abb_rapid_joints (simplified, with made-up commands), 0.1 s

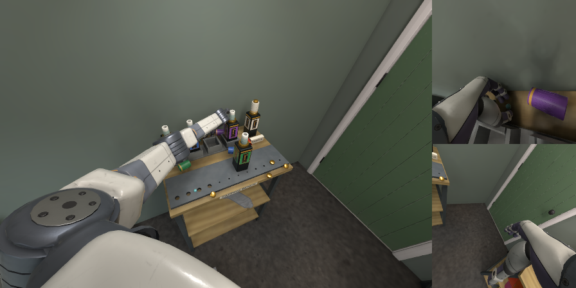R joints -2 142 -33 122 -31 7 162, 427 -456 270, 0 0 -100, 100 0 0, 96, tips 15 -12 123, 21 106 124, 4 106 125, -13 107 122, -28 104 102. L joints 59 26 -50 36 17 -81 98, 689 457 22, 5 -2 -100, -3 -100 1, 24, tips 15 -27 125, 23 -66 126, 6 -66 126, -10 -40 66, -21 -39 60. Torso joints 727. Base. Head 32 44. Camera 120 43 643, 61 38 -69, 53 -85 0
T_ROB_R: MoveAbsJ [-1.5,141.8,-33.4,122.2,-31.2,6.8,162.1], v10, fine, tool0;
T_ROB_R: g_MoveTo 96.0;
T_ROB_R: Set_thumb [14.9,-12.0,123.1];
T_ROB_R: Set_index [21.1,105.6,124.2];
T_ROB_R: Set_middle [3.9,106.3,125.3];
T_ROB_R: Set_ring [-12.6,106.7,121.6];
T_ROB_R: Set_little [-28.1,104.4,102.2];
T_ROB_L: MoveAbsJ [59.1,25.5,-50.1,35.8,17.3,-81.3,98.2], v10, fine, tool0;
T_ROB_L: g_MoveTo 23.9;
T_ROB_L: Set_thumb [15.2,-26.9,124.6];
T_ROB_L: Set_index [23.4,-65.9,125.6];
T_ROB_L: Set_middle [6.0,-65.8,125.7];
T_ROB_L: Set_ring [-9.8,-40.2,65.8];
T_ROB_L: Set_little [-21.5,-38.9,59.8];
Set_torso [727.2];
Set_base [0.0,0.0,0.0];
Set_head [32.0,44.0];

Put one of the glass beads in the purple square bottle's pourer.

T_ROB_L: MoveAbsJ [59.2,24.7,-50.2,34.0,17.0,-79.9,98.3], v80, fine, tool0;
T_ROB_L: g_MoveTo 20.6;
T_ROB_L: Set_thumb [15.1,-28.5,123.6];
T_ROB_L: Set_index [23.4,-64.7,124.6];
T_ROB_L: Set_middle [6.0,-64.6,124.7];
T_ROB_L: Set_ring [-9.9,-40.3,64.8];
T_ROB_L: Set_little [-21.5,-38.9,58.3];
